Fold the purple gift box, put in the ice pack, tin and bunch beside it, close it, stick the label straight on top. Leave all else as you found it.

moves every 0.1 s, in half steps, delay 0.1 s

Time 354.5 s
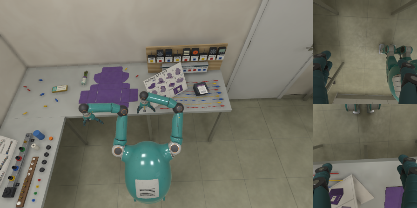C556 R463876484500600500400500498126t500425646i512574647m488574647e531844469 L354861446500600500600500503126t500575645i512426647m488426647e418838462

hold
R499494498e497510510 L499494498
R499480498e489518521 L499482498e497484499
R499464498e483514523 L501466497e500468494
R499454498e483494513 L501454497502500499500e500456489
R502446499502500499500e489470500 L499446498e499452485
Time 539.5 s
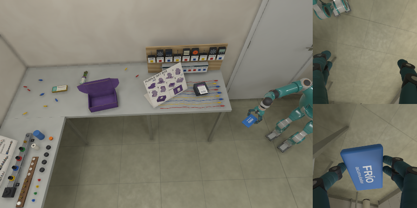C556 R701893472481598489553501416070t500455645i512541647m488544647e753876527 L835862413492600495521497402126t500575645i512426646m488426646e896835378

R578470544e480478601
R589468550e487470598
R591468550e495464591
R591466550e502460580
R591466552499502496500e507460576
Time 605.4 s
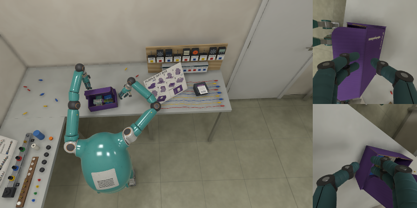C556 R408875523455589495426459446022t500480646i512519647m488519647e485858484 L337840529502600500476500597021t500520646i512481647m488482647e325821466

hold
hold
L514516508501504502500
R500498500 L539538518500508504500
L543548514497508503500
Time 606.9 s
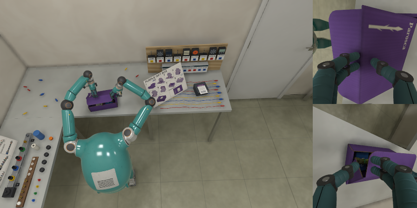C556 R388860512457590498420461455022t500480646i512519647m488519647e471850492 L347863520504598482481518597021t500520646i512482646m488482647e311819465

R424508479 Lm500499500
R429510481
R436510483
R455506487
R478502493
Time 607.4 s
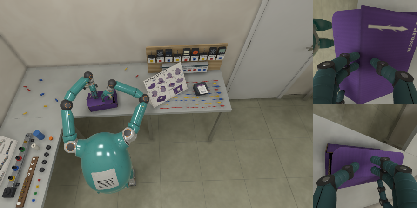C556 R370862508457590498420461455022t500480646i512519647m488519647e458849498 L347864519504598481481519596022t500520646i512482646m488481647e311820465

hold
Lm500501500
hold
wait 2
R503500501
hold
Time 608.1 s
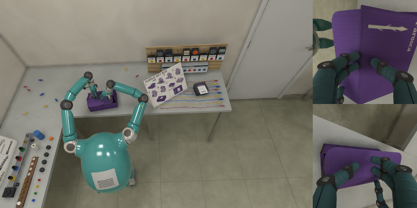C556 R370862507457590498420461455022t500480646i512519647m488519647e458849498 L347864519504598481482519596022t500520646i512482646m488481647e311820465

hold
hold
R503532484e518508496
R503560473e528518494
R503554484503500501500
R501534502508500504500
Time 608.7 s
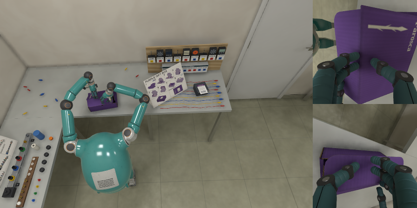C556 R370870504457590498420461455021t500481646i512519647m488519647e462852497 L347864519504598481481519596021t500520646i512482646m488481647e311820465

R499522509510500505500t500499500 L502502499
R498522511512500504500 L503506497
R497520514512500504500t500498500 L505508496
R497518516512500504500 L505508496
R497516516512500504500 L507508495
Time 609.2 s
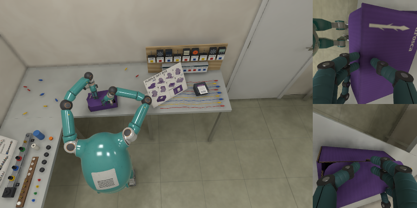C556 R370876507453588508421463451020t500482645i512519647m488519647e466855496 L348865518504598481482519596021t500520646i512482646m488482647e310819465

R498516518515500505500t500497501 L507508495
R497514520515500505500 Le495504504
R497510520512500504500t500497501
R497508520512502504500t500497501 Lt500499500
R496506518512502504500t500497501 Lt500499500
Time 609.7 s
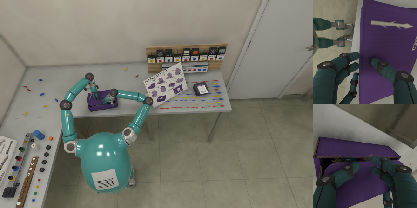C556 R369880512450585518423466447021t500481645i512519647m488519647e468857496 L349866518504598482481519596022t500520646i512482646m488482647e309820465

R497502514
R498500507t500497501 Lt500498499
Rt500497501
hold
R501500502
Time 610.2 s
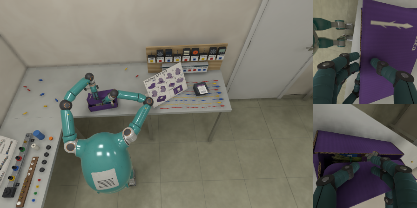C556 R369880514449583522423467446021t500481645i512519647m488519647e468858496 L349867518504598481481519596021t500520645i512482646m488482647e309820465

R500508500t500497501 L500506496503500501500
R501516497 L500512489507500502500t500498500e476492492
R501518497 L501518487510500503500e469494492
R499516498 L501522487509500501500e471496491
R501510497 L502524489507500502500e474498493
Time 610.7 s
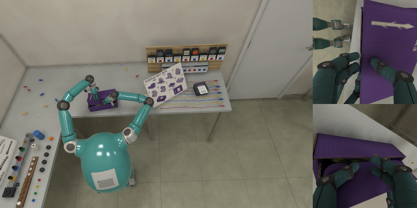C556 R369884513449583522423467446022t500480646i512519647m488519647e469859495 L349870515502599488481512597021t500520645i512482646m488482647e304818463

R502504495 L502524489507500502500e477500496
L501516491
R500500500 L500508496
Rt500499500
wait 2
R500496500t500500499 L500508500500500500500
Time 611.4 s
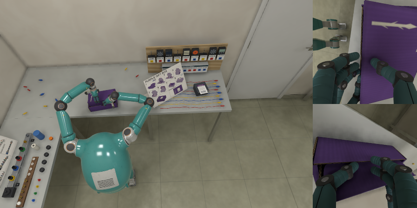C556 R369885512449583522423467446023t500479646i512519647m488519647e470859495 L349873514501600492481508598021t500520646i512482646m488482647e301818462

R501492497 L501512497e493508505
R500492496 L501516497500500500500e489510506
R500492494502500499500t500501500 L501516497e489510506
R500492496 L501514497500500500500e491510505
R500494496 L501514497500500500500e491512505
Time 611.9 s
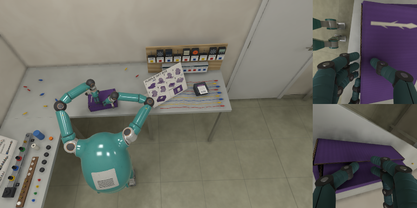C556 R369884511449583523423468446022t500480645i512519647m488519647e470858495 L350876513501600493481507598021t500519646i512482646m488482647e298820463

R500494496t500500501 L499514498e492512507
R502494493 L499514498e492510507
R502494493 L501514497e494510507
R500494494 L501514497e495512508
R500494494 L500512500e494512507
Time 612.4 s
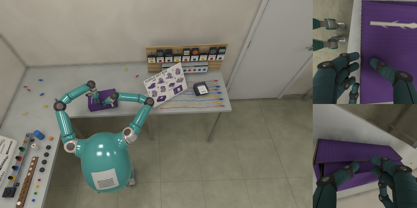C556 R370882509449583523423468446022t500480646i512519647m488519647e470858495 L350879513501600493481507598020t500519645i512482646m488482647e296823465

R502494493 L500512500t500501500e494510507
R502494493 L499514498t500501500
R502494493 L499512498
R500496496 L500512500
L500514500t500501501e494514507
